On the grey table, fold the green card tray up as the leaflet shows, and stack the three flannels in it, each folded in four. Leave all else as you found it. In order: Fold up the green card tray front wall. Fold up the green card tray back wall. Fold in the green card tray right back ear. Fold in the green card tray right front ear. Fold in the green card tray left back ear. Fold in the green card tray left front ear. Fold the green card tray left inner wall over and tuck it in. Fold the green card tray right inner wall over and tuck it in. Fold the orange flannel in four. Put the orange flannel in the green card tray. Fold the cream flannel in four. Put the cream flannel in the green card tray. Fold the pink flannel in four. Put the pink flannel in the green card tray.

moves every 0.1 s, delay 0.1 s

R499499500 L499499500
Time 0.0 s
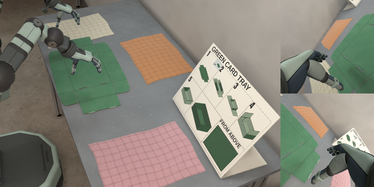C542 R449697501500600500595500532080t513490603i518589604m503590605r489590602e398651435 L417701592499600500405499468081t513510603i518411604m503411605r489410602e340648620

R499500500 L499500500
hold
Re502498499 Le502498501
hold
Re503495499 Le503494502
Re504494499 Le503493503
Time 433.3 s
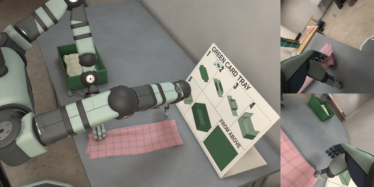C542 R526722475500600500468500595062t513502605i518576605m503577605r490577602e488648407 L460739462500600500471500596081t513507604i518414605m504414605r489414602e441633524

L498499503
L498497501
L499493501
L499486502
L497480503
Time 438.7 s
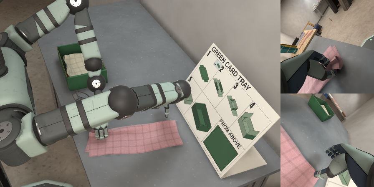C542 R526722475500600500468500595062t513502605i518576605m503577605r490577602e488648407 L464739455500600500481500598014t513476605i518450606m504451605r490450602e445633517

Lt500494500i500507500m499505500r500505500
Lt500493500i500508499m500506500r500505500
Lt500493500i500508498m500506500r500505500
Lt500492499m500506499r500505500
Lt501494498i500503499m500502499r500505500
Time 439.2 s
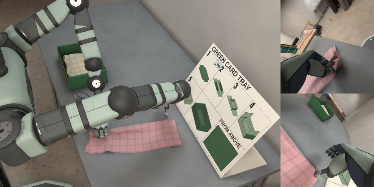C542 R526722475500600500468500595062t513502605i518576605m503577605r490577602e488648407 L464738455500600500481500598001t512471606i518458605m503458606r490458602e445633517

Lt501486496i499507497m501504498
Lt502480493i498511495m501506497
Lt503476491i498513494m501507496
Lt503476491
hold
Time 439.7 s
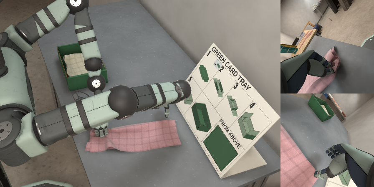C542 R526722475500600500468500595062t513502605i518576605m503577605r490577602e488648407 L464738455500600500481500598000t511471606i517459605m504460605r490462602e445633517

Lm500506497
hold
hold
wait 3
L499501499
hold
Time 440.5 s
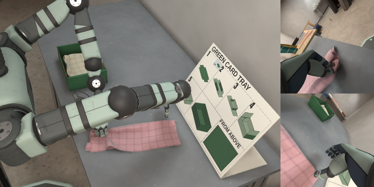C542 R526722475500600500468500595062t513502605i518576605m503577605r490577602e488648407 L464738455500600500481500598000t511471606i516459605m502460605r490462602e445633517

L499501500
hold
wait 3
Lt503480493i500509496m501501499r499497501
L499502500t501501500i502489503m500483503r498482504
Lt501528501i502467503m499465504r497459503
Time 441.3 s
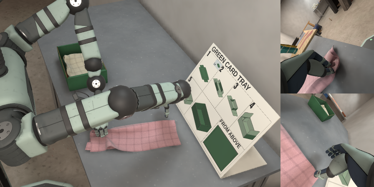C542 R526722475500600500468500595062t513502605i518576605m503577605r490577602e488648407 L464739455500600500481500598000t511470605i517458606m503459605r489460603e445633517

R499499499 Lt501541498i501457499m500457500r500455499
Li499460495m502462497r501471497
Li499471492m502471494r503487497
L500500499i500489496m502479493r502493498
Li500499499m500494498r501495498
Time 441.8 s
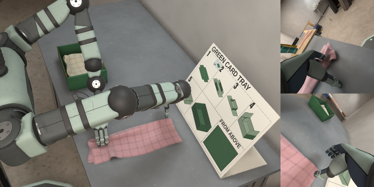C542 R526722475500600500468500595062t513502605i518576605m503577605r490577602e488648406 L464739455500600500481500598081t513509604i517408603m504408604r489414604e445634517

Lm499504502
Lm499508503
hold
Lm500503501
hold
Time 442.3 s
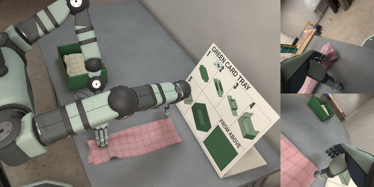C542 R526722475500600500468500595062t513502605i518576605m503577605r490577602e488648406 L464739455500600500481500598081t512510603i517414605m503410605r489410602e445633517

hold
hold
hold
hold
hold
hold
hold
hold
hold
hold
hold
hold
hold
hold
hold
hold
hold
hold
hold
hold
Li500498499
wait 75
Rt500499500i500501500m500501500r500502500 L499497500t500496501i500501500m500501500r500501500
Rt500496500i500505500m500505500r500505500 L499493499i500502501m500504500r500505500
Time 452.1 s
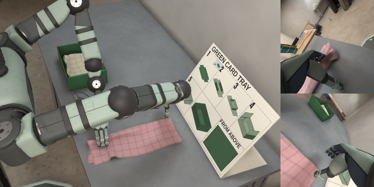C542 R526722475500600500468500595062t513502605i518576605m503577605r490577602e488648406 L464739455500600500481500598081t512510603i517413605m503410605r489410602e445633517

Rt500496500r500505500 L499486499t500493502m500501500r500504500
Rt500497500 L499479499t500499501m500503500
L499471500500499500500
R498499499 L498467503500498500500
R497499498500502500500 L498466513500496500500
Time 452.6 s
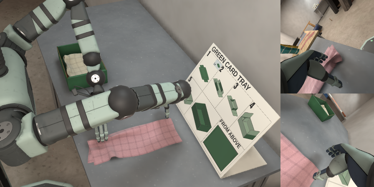C542 R526722475500600500468500595071t513497605i518581605m503581605r490582602e488648406 L464729455500600500480500598079t513506604i517415605m503414605r490414602e438624518

R497498496500505500500 L496467524500494500500
R495497493500509500500e501491486 L495471532500494500500
R493495489500513499500 L495475537500494500500
R491495486500517500500 L496479539500492501500
R491495486501519500500 L496482539500489501500
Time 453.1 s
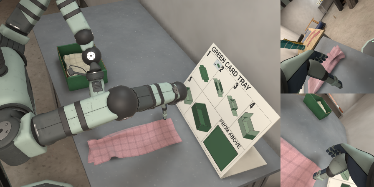C542 R524721472500600500483500599071t513497605i518581605m503581605r490582602e488640398 L463713470501600500470500595079t513506604i517415605m503415605r490414602e419614529

R490496486501519500500 L497484541500488500500
R490496486500519500500 L497485542501487500500
R489497488500519500500 L497487542501487500500e463503517
R488498489500519500500 L498488542500488500500
R488499489500520500500 L498490542500488500500
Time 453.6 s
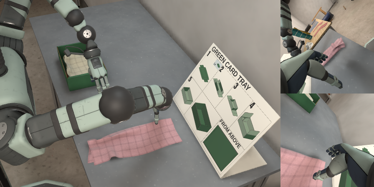C542 R519720465500600500519500598071t513497605i518581605m503581605r490582602e486633388 L461706492500600500449500586079t513506604i517415605m503415605r490414602e398614540

R488499489500520500500 L498491543501487500500
R488500489500519500500 L498493543501487500500
R488500489500518500500 L497494542500487500500
R488500490500518500500 L497496540500488500500
R489500491500516500500 L497497536501489500500e498484486
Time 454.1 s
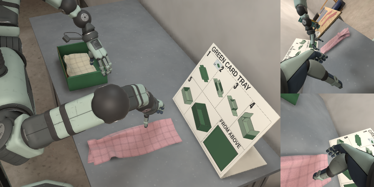C542 R513720460500600500552499585071t513497605i518581605m503581605r490582602e483627386 L460702515500600499431501572079t513506604i517415605m503415605r490414602e383617544

R489500492500516500500 L497497536501489501500e512470472
R488501490500518500500 L497496539501488500500e513476475
R487502490500519500500 L496497539500488500500e508489487
R486501492500519500500 L495498539500488500500e508495493
R485501493500519500500 L495499535500490500500e509496496
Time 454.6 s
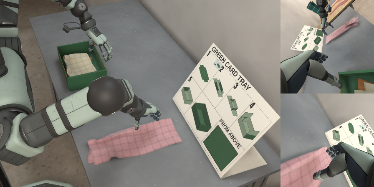C542 R507720455500600500577499564071t513497605i518581605m503581605r490582602e480623391 L459701535500600500417500556079t513506604i517415605m503415605r490414602e387608534

R485503493500519501500 L496499527500492500500e510498497
R486503493500518501500 L498499518501494500500e509499498
R487503493500517500500 L499499510501496500500e507499498
R490502494500514500500 L499499505e506500499
R492502497500509500500 L498499501500499500500e504500500
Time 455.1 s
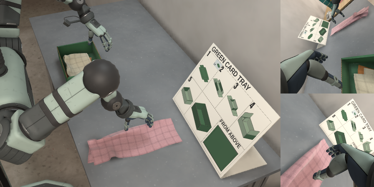C542 R500722452500600500593500536071t513497605i518581605m503581605r490582602e477621402 L457701547500600500411500545079t513506604i517415605m503415605r490414602e391607533

R495501498500505500500 L499499499
hold
hold
hold
hold
hold
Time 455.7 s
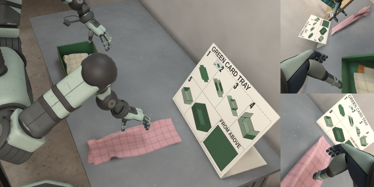C542 R498722451500600500596500530071t513497605i518581605m503581605r490582602e476621405 L457701547500600500411500545079t513506604i517415605m503415605r490414602e391606533

L499499498
hold
L500498498
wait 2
R498500499
R495500499
R491500498
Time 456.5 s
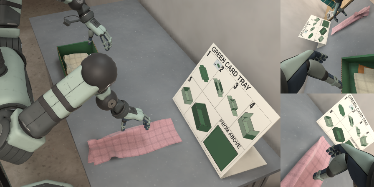C542 R498723451500600500596500529071t513497605i518581605m503581605r490582602e476621405 L457701547500600500411500545079t513506604i517415605m503415605r490414602e391606532

R487500498
R482500498501501500500
R478501498
R477502498500501501500
R476504498500501501500
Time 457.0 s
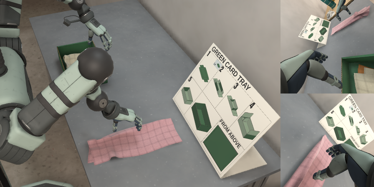C542 R489723451500600500596500528071t513497605i518581605m503581605r490582602e473619410 L457701547500600500411500545079t513506604i517415605m503415605r490414602e391606532

R476505497
R475507497
R476509497500501501500
R478512498
R484515498500500500500e498515520
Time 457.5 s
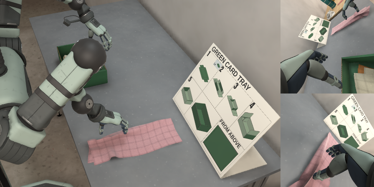C542 R477728450499600500596501527071t513497605i518581605m503581605r490582602e467621422 L457701547500600500411500545079t513506604i517415605m503415605r490414602e391606532

R489518498e505521516
R494517498e509522510
R497514498e509519507
R499509498e506513504
R499506499
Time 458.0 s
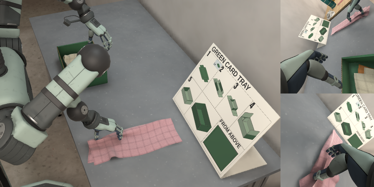C542 R474736450499600500596501527071t513497605i518581605m503581605r490582602e470631427 L458701547500600500411500545079t513506604i517415605m503415605r490414602e391606532

hold
hold
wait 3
R500500498
Rm501500500
hold
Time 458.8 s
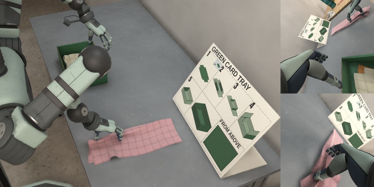C542 R474736449500600500596500527072t513497605i518581605m504582605r490582602e471631428 L457701547500600500411500545079t513506604i517415605m503415605r490414602e391606532

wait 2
R499501499
R499503499
R499504499m499500500
R500504499
R500503499
R499503499
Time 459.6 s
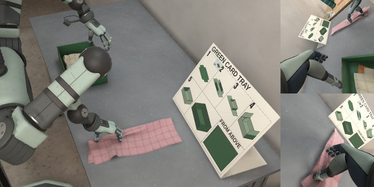C542 R474738449500600500596500527072t513497605i518581605m503582605r490582602e471633428 L457701547500600500411500545079t513506604i517415605m503415605r490414602e391606532

R499504499
R499504499
R499504499m501500500
L500500499
Rm501500501
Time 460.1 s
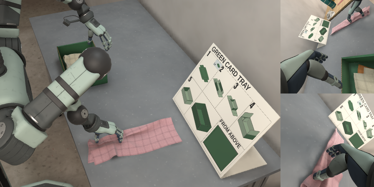C542 R474739449500600500596499527072t513497605i518581605m503581604r490582602e471634429 L457701547500600500411500545079t513506604i517415605m503415605r490414602e391606532

Ri500501500
hold
Rm501501501
R498503499
R498501499e505503496
R499497499e507501492
R499491499e505494490
R501484499
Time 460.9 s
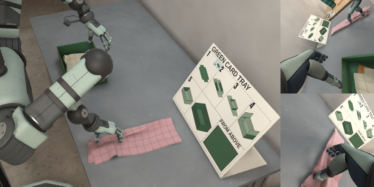C542 R474737450500600500596500527072t513497605i518582605m504582606r490582602e472633427 L457701547500600500411500545079t513506604i517415605m503415605r490414602e391607532

R504478500
R509478501500499500500m499499500
R517483502
R524489503
R527494503500499500500
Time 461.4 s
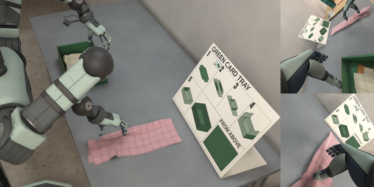C542 R481728451499600500596501528072t513497605i518582605m503582606r490582602e474625416 L457701547500600500411500545079t513506604i517415605m503415605r490414602e391606532

R527498503
R526500502500499500500
R525501501500499500500e513509482
R522503500
R517504499
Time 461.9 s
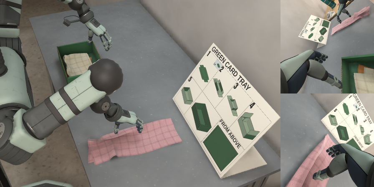C542 R494728453499600500596501530072t513497605i518582605m503582606r490582602e481628406 L457701547500600500411500545079t513506604i517415605m503415605r490414602e391606532

R511502499
R506501500
hold
hold
R499504498500499499500
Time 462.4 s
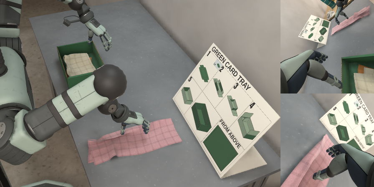C542 R498729453499600500595501530072t513497605i518582605m503582606r490582602e482629405 L457701547500600500411500545079t513506604i517415605m503415605r490414602e391606532

R499508498
R499510498
R500510498
R500511498500500499500
R499510498
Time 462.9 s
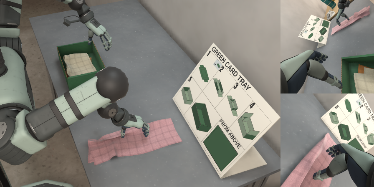C542 R498734452500600500595500531072t513497605i518582605m503582606r490582602e483633407 L457701547500600500411500545079t513506604i517415605m503415605r490414602e391606532

R499506498
hold
hold
hold
R499500499
R499502499
